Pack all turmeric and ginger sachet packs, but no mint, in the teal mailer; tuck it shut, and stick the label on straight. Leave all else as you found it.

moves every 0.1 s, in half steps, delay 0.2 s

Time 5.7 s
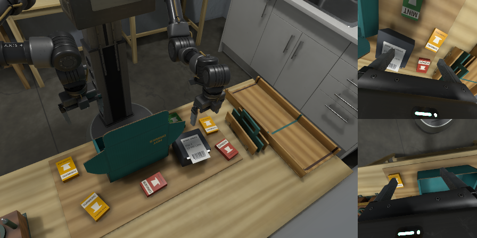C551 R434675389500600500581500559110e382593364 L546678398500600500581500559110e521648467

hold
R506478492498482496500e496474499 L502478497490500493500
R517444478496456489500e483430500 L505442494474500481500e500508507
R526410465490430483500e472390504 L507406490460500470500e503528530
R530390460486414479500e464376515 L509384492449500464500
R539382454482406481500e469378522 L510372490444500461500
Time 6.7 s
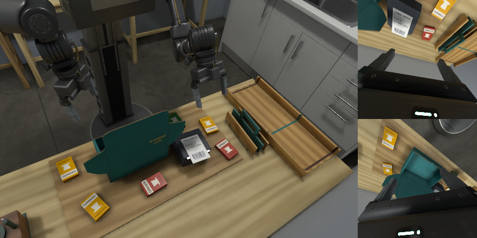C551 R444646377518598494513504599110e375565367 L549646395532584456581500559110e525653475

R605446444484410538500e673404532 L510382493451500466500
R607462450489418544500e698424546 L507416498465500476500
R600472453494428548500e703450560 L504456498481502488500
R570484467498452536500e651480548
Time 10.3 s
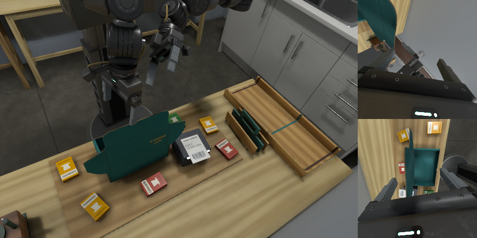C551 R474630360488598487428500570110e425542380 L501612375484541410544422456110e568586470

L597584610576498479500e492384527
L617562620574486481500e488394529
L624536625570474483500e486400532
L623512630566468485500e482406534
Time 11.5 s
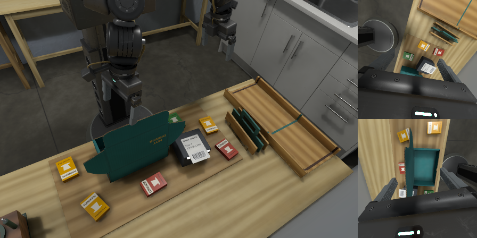C551 R474630361488598487428500570110e425542380 L552625438512599505566496425110e563533487

L508494513506494499500
L502498504
hold
L498500499
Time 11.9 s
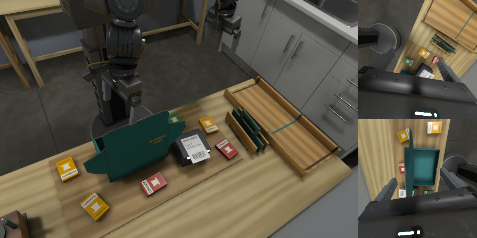C551 R474630361488598487428500570110e425542380 L554623443512599512572500430110e561530490

hold
B500500498
B498500491
B496500478
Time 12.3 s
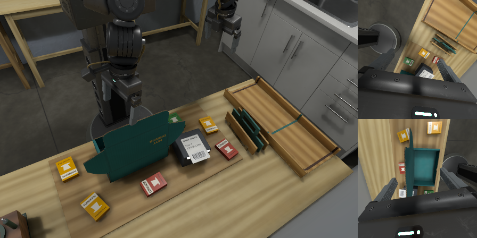C551 R474630361488598487428500570110e425542380 L554623443512598513571500430110e561530489

R496500499 B494500465
L494498498 B492500452
R491500498 B490501443
L494498498 B489501433
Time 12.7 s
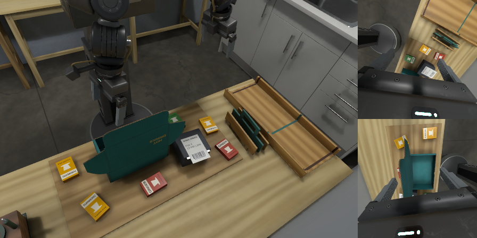C551 R462630360486598488434500575110e417542382 L549623436513599512566500425110e559530484

R496498502 B488501428
R499498502 B487501423
B486501422
B486501423
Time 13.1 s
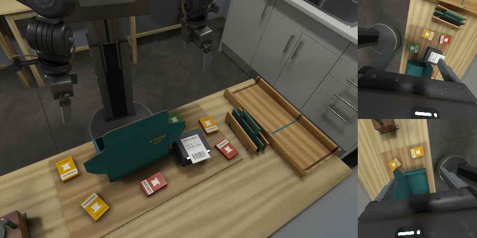C551 R429630361485598491450500587110e391542391 L528623419515598509550500413110e549530465

B487501425
B488501430
B489501436
B490501446
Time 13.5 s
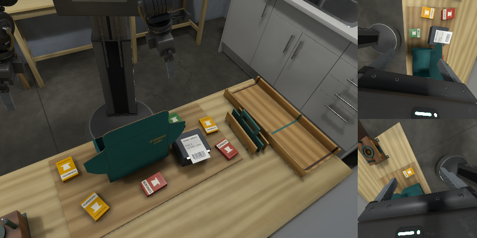C551 R392630372483598495470500596110e362542410 L502623405517598505529500404110e533530445

B492500456
R504500501 L504500501 B494500468
R506500499 B497500481
L506502499 B500500494
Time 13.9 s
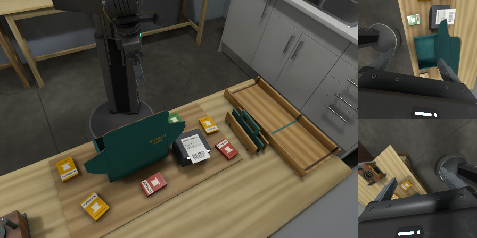C551 R370630383483598497485500599110e344542427 L484623400517598503515500401110e519530434

R505500496 L506502499 B508500509
B519501527
R505502494 L505502496 B530501543
R508504489 B539502554
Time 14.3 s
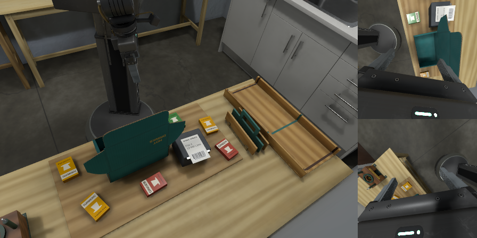C551 R370630383483598497485500599110e342542429 L484622399517598502514500401110e517530431

B546503564
B550503571
B551503571
L505500504 B548503567
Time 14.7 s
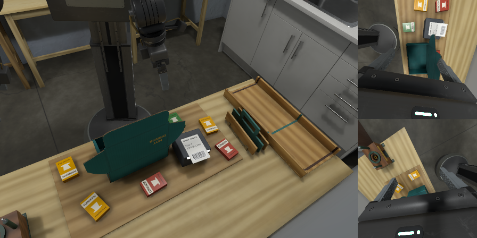C551 R396631356483598495469500595110e359542401 L505623392517598506531500405110e531530431

L501498506 B542503561
B534502548
B525501534
R494496505 L493496502 B513501518
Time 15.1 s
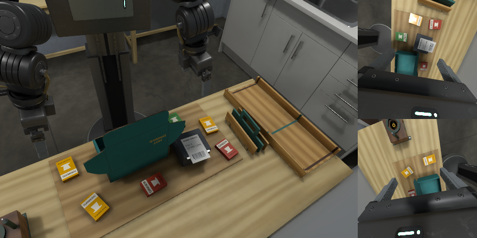C551 R431631333484598492451499587110e387542369 L532623389515598509548501413110e549530432

hold
R488496506 L489494504
hold
hold
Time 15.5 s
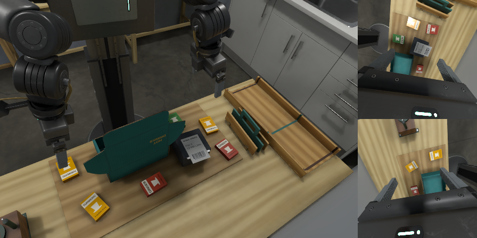C551 R439630329485598491448499585110e397542360 L537623389514598509552500415110e555530433

hold
L505504496
hold
hold
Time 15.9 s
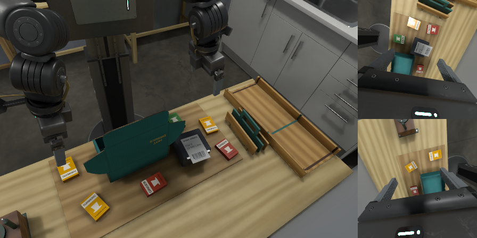C551 R439630329485598491447500585110e396542360 L537623390515598509552500415110e555530433

B500500500
R499504502 L499504502
R503516500e500516500 L503516500e500516500
R501532498e500532500 L503532500e500532500
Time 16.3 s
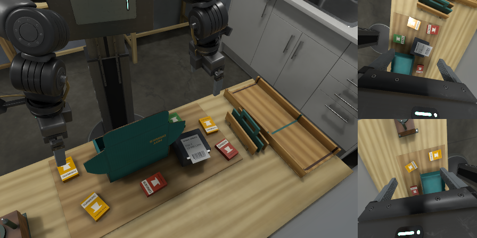C551 R439630329485598491447500585110e396542360 L537623390515598509552500415110e555530433

R501546498e500546500 L501548498e500546500
R498556499e500552497 L498556499e502554497
R499554502e500552497 L497554500e502552497
R499550502e500548497 L499550502e501548498
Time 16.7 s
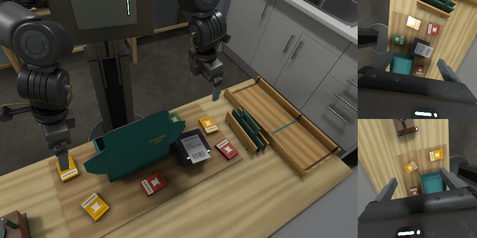C551 R439637329485598491447500585110e397547360 L537630390515598509553500415110e555535433

R502542501e500542500 L500542500e499542502
R500544500e500544500 L502544501e500544500
R500542500e500544500 L500542500e499544502
R500544500e500544500 L500544500e500544500
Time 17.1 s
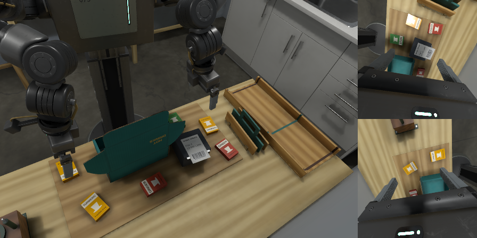C551 R439647329485598491447500585110e396557359 L537640390515598509552500415110e555545433

R500542500e500544500 L500542500e499544502
R500538500e500542503 L500538500e499542502
R499530502e499536504 L499530502e496536505
R499516502
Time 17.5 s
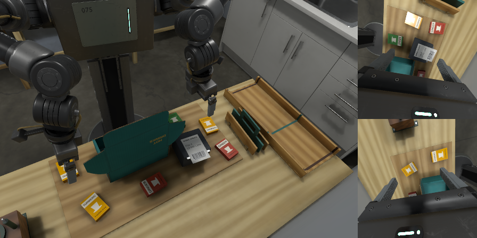C551 R439656329485598491447500585110e397566359 L537648390515598509552500415110e555554433

hold
hold
hold
hold
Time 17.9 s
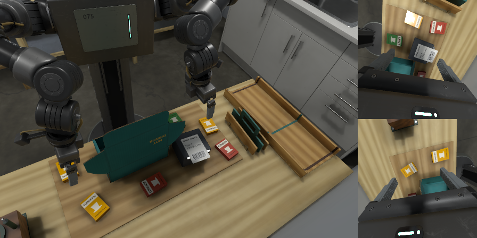C551 R439658329485598491447500585110e396570360 L537651390515598509552500415110e555558434

hold
R488522516496530495497e481500498 L515528516494472501497
R473544532496560489496e456514489 L528556533489444502500
R461564546495584486500e431534478 L542578547486422502500
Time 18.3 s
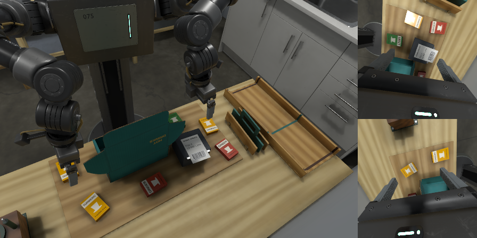C551 R439659329485598491448500586110e396570360 L537651390515598509553500415110e555558433

R460568550496592485497e423550472 L544584551485414504497
R454572551496596485500e424556475 L546588552485408504500
R454574551498600483497e423560480 L546590555486406505497
R454572551501598486500e429560484 L546588555488408506500
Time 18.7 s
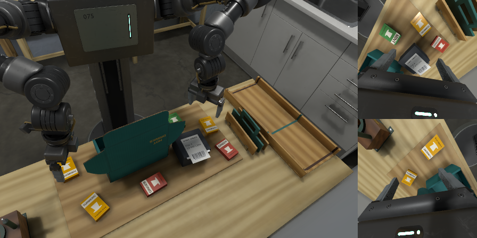C551 R432671338490599494501506600103e386575356 L545666398509599506588495453104e568568438

R456570552502598487497e432560487 L546588555490408507497e576594562
R458566549503592490500 L543582550492414507500
R465558544503580492497 L539572542494426505497
R478536526504552495500 L524544525495454504500
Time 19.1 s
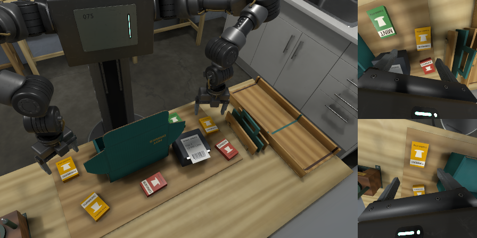C551 R423685348497600498562503578097e372587353 L554683409503600502599497514098e583583448

R489516512502522497497 L509518512499480502497
hold
R500500500500500500497 L500498500500500500497
hold
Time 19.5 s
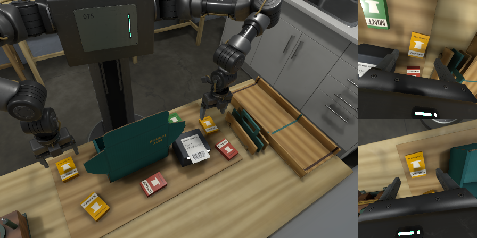C551 R419691352500600500583500556091e365594352 L558691413500600500591500541092e590593456

R500498500500500500497 L500500500500500500497
hold
R497502500500500500497 L500502500500500500497
R500532500 L500530500e505536496
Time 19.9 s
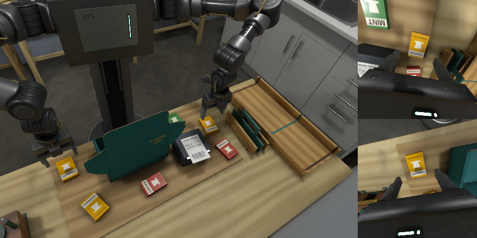C551 R419691352500600500583500556085e365594352 L558691413500600500591500541086e590593456

R500570500500500500497 L500568503500500500497e507562490
R500594500 L502596504e505576484
R501594498500500500497 L502594501500500500497e502576487
R498570499 L500570500e504564495
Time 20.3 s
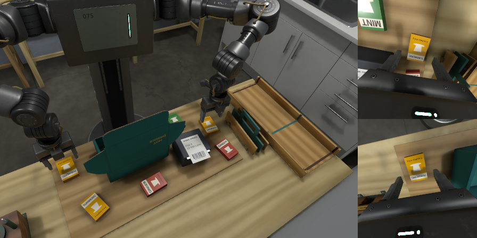C551 R419699352500600500583500556079e366598352 L558699414500600500591500541080e591599455

R499540502498500499497 L499538502498500499497
R499512502 L499512502
R499504502500500500497 L499504502500500500497
R500500500
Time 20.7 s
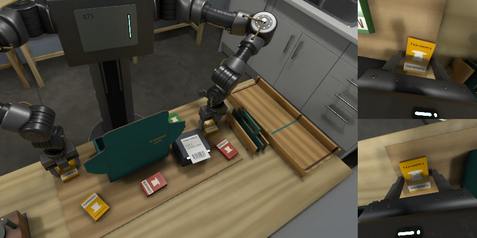C551 R419711352500600500583500556073e368608350 L558711414500600500591500541074e591611454

R501500498500500500497 L501500498500500500497
hold
R499500502500500500497 L499498502500500500497
hold
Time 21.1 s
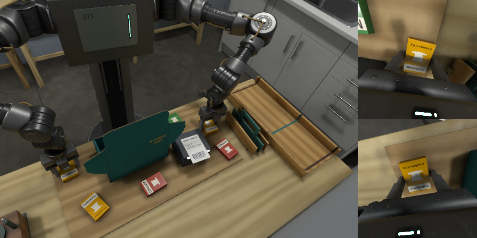C551 R419711352500600500583500556067e368609350 L558712414500600500591500541068e591611453

R500500500500500500497 L500500500500500500497
hold
R500500500500500500497 L500500500500500500497
hold
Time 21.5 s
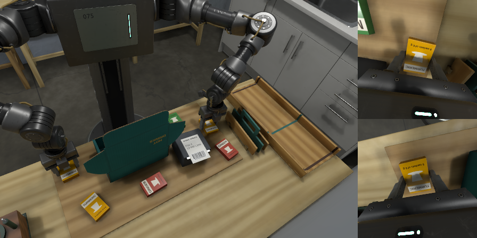C551 R419711352500600500583500556061e368609350 L558711414500600500591500541062e591611453

R499498502500500500497 L499500502500500500497
L500500500
hold
hold
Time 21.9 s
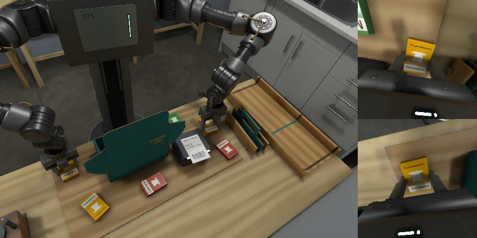C551 R419711352500600500583500556057e368609350 L558711414500600500591500541057e591611453

hold
L500500500500500500497
R500498500 L500500500500500500496
R500472500 L500500500500500500508
R500436500 L500498500
R501404498e487430510 L500470500
R502396501e488422513 L500434500
R499422502 L499404502
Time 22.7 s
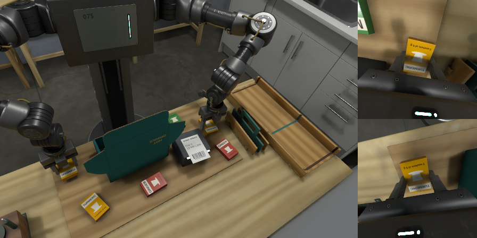C551 R419706352500600500583500556057e367605350 L558711414500600500591499541057e591611453

R498464503 L499396502e502426521
L500424500e498444513
L500464500e498470506
hold
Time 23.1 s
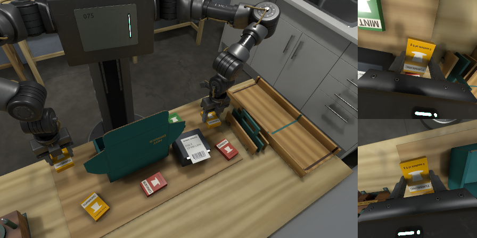C551 R419691352500600500583500556057e364594353 L558696414500600500591500541057e592601457

R503500500
L500500500
hold
hold
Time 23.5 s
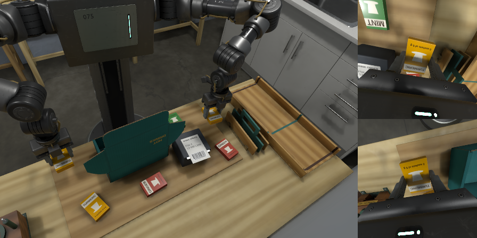C551 R419691352500600500583500556057e364594352 L558691414500600500591500541057e591597457

R496500499 L496498499
L496498499
L496498499
R497498500
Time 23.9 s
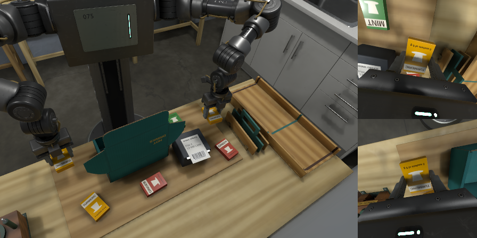C551 R419691352500600500583500556057e364594352 L558691414500600500591500541057e591597457

hold
hold
L466484492491522496500
L429468482483546492500
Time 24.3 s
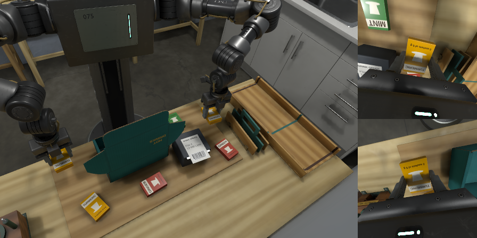C551 R418691352500600500583500556057e364594353 L557691414500600500591500541057e591597457

R500500500 L394456471480564487500
L379456462481570486500e433454402
L372466454486570485500e410454383
L371478448492566487500e396464379
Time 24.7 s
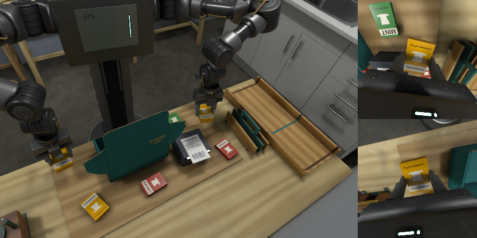C551 R418691352500600500583500556057e364594353 L546686411504600491598498517057e587594450

L372492444500560490500e389482384
L374502438508554493500e388496396
L376510435511550496500e388508409
L379514432511546498500e393514422
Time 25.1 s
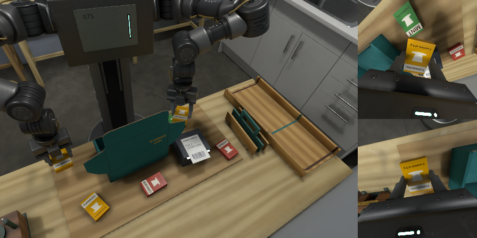C551 R418691352500600500583500556057e364594353 L521681401507598482596488473057e568586427

L379516432513544500500e392518431
L377516430514546501500e384518438
L379518432513546502500e384520448
L382520434510544503500
